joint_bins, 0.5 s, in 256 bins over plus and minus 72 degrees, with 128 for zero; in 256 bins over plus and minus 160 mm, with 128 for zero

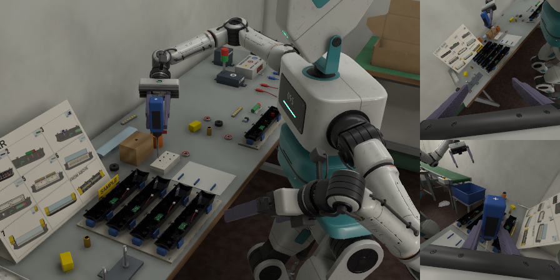R joints 104 70 -114 93 -20 56 -86, 498 -211 197, 17 88 -45, 98 -19 0, 42. L joints -21 68 62 112 119 -97 117, 350 381 288, 41 -62 -67, -91 -24 -34, 128. Torso joints 326. Base. Camera 641 1219 1009, -18 -84 -52, -98 20 3

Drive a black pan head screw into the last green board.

126 133 124 121 130 137 118 63 128 128 128 128 128 128 128 255 128 128 128 128
